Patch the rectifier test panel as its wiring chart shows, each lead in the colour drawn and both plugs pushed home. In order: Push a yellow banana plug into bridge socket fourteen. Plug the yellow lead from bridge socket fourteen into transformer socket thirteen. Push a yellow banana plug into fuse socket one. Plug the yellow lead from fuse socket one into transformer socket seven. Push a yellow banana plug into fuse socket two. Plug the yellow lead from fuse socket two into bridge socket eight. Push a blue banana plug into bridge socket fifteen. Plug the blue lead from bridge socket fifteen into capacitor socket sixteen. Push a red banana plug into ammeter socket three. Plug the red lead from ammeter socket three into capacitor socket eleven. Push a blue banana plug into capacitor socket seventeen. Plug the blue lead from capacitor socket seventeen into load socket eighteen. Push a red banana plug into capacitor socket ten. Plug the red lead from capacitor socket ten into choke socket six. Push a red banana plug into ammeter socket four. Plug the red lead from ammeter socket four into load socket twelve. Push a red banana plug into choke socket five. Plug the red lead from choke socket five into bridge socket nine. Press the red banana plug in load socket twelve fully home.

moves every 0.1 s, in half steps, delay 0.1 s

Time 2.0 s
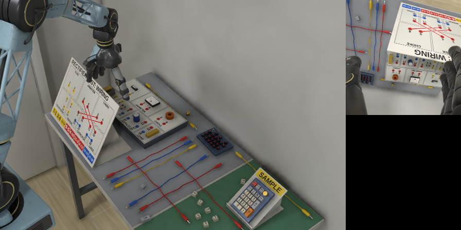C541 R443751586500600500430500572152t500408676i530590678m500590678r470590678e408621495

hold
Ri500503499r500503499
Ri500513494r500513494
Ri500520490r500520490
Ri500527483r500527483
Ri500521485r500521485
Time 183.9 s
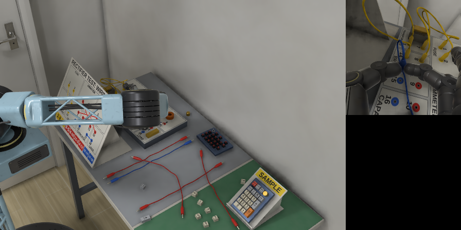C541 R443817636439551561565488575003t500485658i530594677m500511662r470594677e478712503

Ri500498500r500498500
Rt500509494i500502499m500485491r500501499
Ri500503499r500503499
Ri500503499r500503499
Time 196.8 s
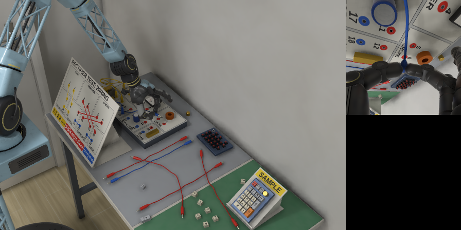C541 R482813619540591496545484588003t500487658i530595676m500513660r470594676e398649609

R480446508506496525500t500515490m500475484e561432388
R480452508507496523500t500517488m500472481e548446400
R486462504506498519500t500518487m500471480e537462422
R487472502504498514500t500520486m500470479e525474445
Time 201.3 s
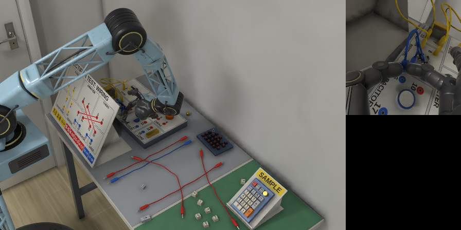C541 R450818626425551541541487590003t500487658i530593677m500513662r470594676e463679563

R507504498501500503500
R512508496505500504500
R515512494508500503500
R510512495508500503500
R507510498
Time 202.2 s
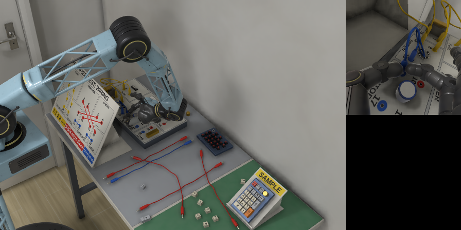C541 R453821625423547544541484590003t500487658i530593677m500514662r470594676e467686560

Ri500501499m500483490r500501500
Rt500512491m500480487
Rt500514490m500477485
Rt500516489i500501500m500474483
R501502503496502492500t500518486m500470478
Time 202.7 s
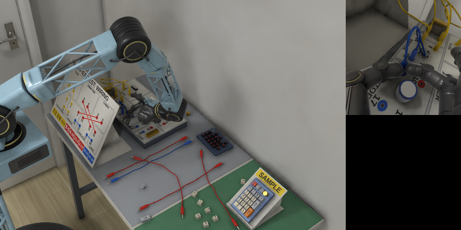C541 R453822625424547544541484590003t500487658i530594676m500514662r470595676e467686560

R503504505491504478500t500519486m500469477
R502504507484506467500
R501504504481506462500
R499504502482506460500m500469476
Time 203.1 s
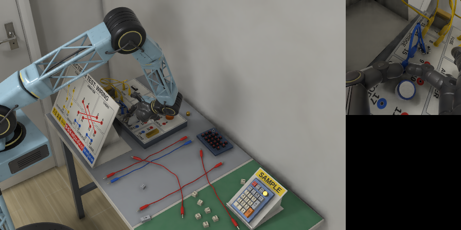C541 R453823626435564541542485590003t500488657i530595676m500514662r470595676e460675564

R500504500482506460500e437424536
R497506501482506460500
R497508501482506460500
R497510501484506465500
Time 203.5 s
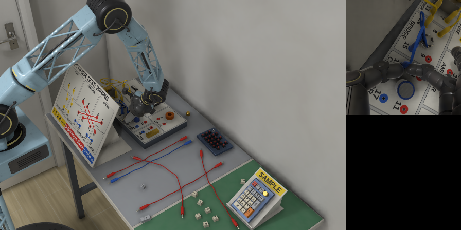C541 R454824626456583535542484590003t500488657i530595676m500515662r470595676e448661570

R497516501487504475500
R499522502492502487500t500517489m500468475
R497526501
R497526503
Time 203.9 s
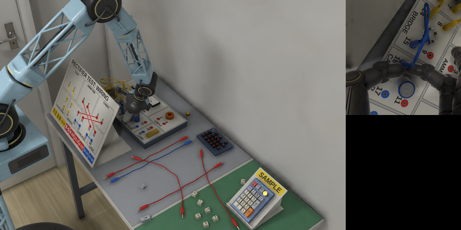C541 R454825626467589531542484590003t500489656i530595676m500515662r470595676e444657573

hold
hold
R497516503t500509496m500481490
R497514503t500499500m500499500
R497512503m500500501
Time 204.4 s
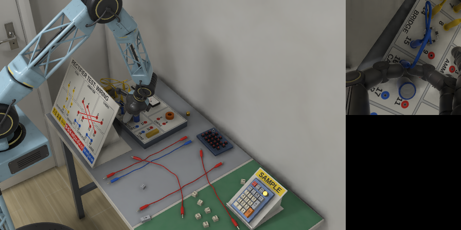C541 R454826626467589531541484590003t500489655i530595676m500515662r470595676e444657573

R497508503
R497502501m500501500
R500500500
R507490492t500496500m500504500
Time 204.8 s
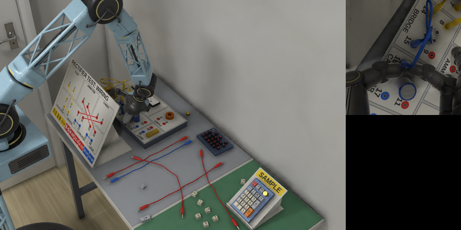C541 R454826626468589531542484590005t500487656i530595676m500516662r470595676e444657573

R518480483t500491502i500511494m500507499r500509496
R525464477t500491502i500519489m500505499r500518490
R525452477i500520488m500502499r500517490
R525438477i500518488m500498498r500515490
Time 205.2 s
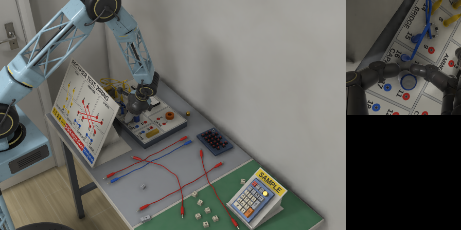C541 R457821622467589531541484590019t500480657i530608669m500522662r470608670e442653570

R522434478i500511492r500512490e465456484
R515452486i500507494r500510492e473468493
Ri500504496
hold
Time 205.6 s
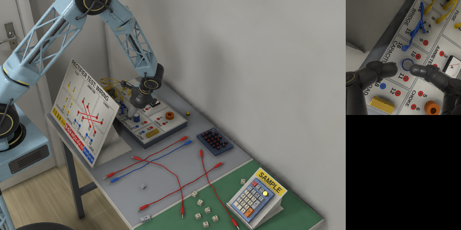C541 R461810619467589531542484590019t500478657i530622659m500521660r470620661e437647568

R500502500r500503497
hold
Rr500502498
Rr500504497
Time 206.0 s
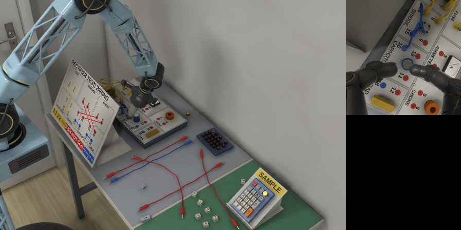C541 R461810619467589530542485590019t500478657i530624657m500520660r470622660e437647568

R499502502
R499502504r500502498
hold
hold
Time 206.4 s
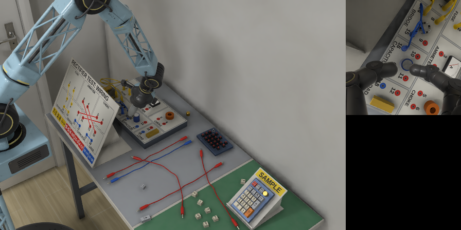C541 R461811619467589530542485590019t500478657i530624657m500520660r470625656e437647568

R501500498
hold
R502496494497508503500
R502490488491522508500
R501484484485532512500
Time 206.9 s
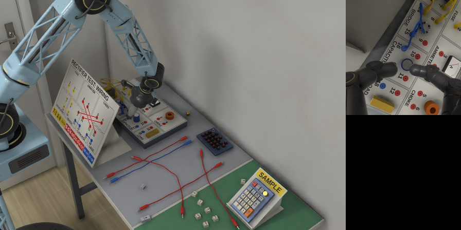C541 R461810619467589530545487588019t500478657i530624657m500520660r470625657e436647568

R500482481482536515500
R500482481482538515500
R502484482482538515500
R502484482482536515500
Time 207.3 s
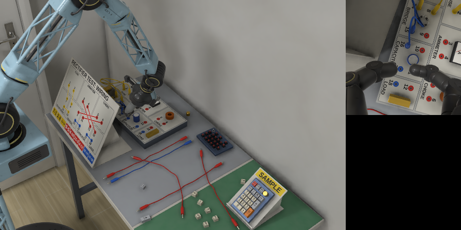C541 R461807615466589529567502574019t500478657i530624657m500520660r470625657e432644571

R502484482482536515500
R503482480482536515500
R501482479482536515500
R502484482482536515500
